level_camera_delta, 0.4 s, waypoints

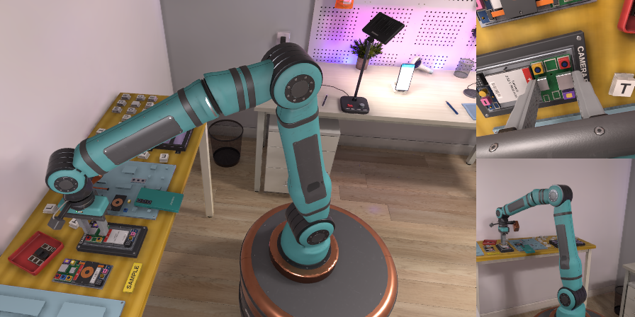R -388 769 554, 0 100 0, -99 0 13, 40. Camera 809, 0 67 74, 100 0 0

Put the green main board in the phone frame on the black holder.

R500504500500500500497
